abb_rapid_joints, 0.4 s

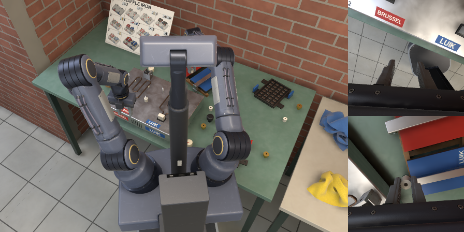R joints -9 67 -5 45 -17 70 -14, 660 -139 942, 1 0 -100, 45 -89 1, 19. L joints -15 20 -11 121 -24 43 5, 371 204 987, 0 0 -100, -31 -95 0, 42. Torso joints 580. Base. Camera -532 50 2096, 61 -5 -79, -9 -100 -1
T_ROB_R: MoveAbsJ [-8.6,67.2,-4.6,45.4,-16.9,70.2,-14.2], vmax, fine, tool0;
T_ROB_R: g_MoveTo 18.6;
T_ROB_L: MoveAbsJ [-14.5,19.9,-11.2,121.5,-24.4,42.9,4.6], vmax, fine, tool0;
T_ROB_L: g_MoveTo 42.0;
Set_torso [579.8];
Set_base [0.0,0.0,0.0];

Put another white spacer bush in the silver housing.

T_ROB_R: MoveAbsJ [-15.5,64.2,4.8,55.2,-25.4,68.9,-41.6], vmax, fine, tool0;
T_ROB_R: g_MoveTo 0.1;
T_ROB_L: MoveAbsJ [-14.4,20.0,-11.3,121.5,-24.4,42.7,4.6], vmax, fine, tool0;
